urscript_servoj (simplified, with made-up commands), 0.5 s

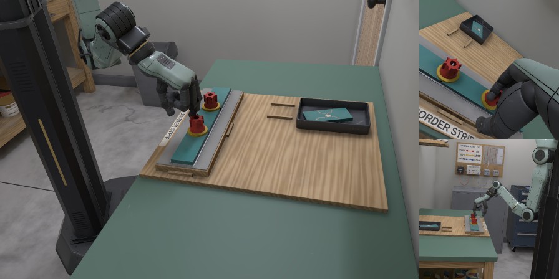R joints 68 0 124 24 -95 -34, 325 -354 89, 0 0 -100, 90 -43 0, 23, tips 20 26 148, 20 84 149, 8 53 89, -13 48 80. Torso joints 688. Camera 328 -1161 555, 6 82 -57, 99 -13 -7
servoj([1.1930, 0.0056, 2.1694, 0.4216, -1.6631, -0.5935])
rq_move(204)
set_thumb([0.020, 0.026, 0.148])
set_index([0.020, 0.084, 0.149])
set_middle([0.008, 0.053, 0.089])
set_ring([-0.013, 0.048, 0.080])
set_torso([0.688])

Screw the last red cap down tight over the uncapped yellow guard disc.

servoj([1.1865, 0.1170, 2.0313, 0.4705, -1.6758, -0.6839])
rq_move(200)
set_index([0.019, 0.088, 0.150])
